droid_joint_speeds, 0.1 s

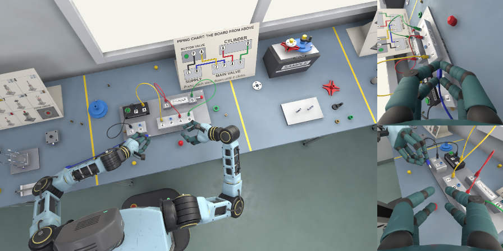R joints -13 40 34 117 96 -92 35, 400 -313 159, 36 72 -59, 89 -45 -1, 18, tips 19 -17 131, 19 17 131, -19 17 131, -19 -17 131. L joints 48 21 -71 118 30 -66 50, 420 -115 117, 43 -60 -67, -63 33 -70, 0, tips 19 5 130, 19 -6 131, -19 -10 132, -19 7 131. Torso joints 673. Base. Camera 113 -252 1302, 27 -6 -96, -22 -98 0

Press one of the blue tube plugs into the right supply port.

[0.00, 0.00, 0.00, 0.01, 0.00, 0.00, 0.00, 0.84, 0.000, 0.000, 0.000, 0.000, 0.000, 0.000, 0.000, 0.000, 0.000, 0.000, 0.000, 0.000, 0.60, -0.40, -0.32, -0.34, 0.14, -0.70, -0.71, 1.00, 0.000, 0.000, 0.000, 0.000, 0.000, 0.000, 0.000, 0.000, 0.000, 0.000, 0.000, 0.000, 0.000, 0.000, 0.000, 0.00]
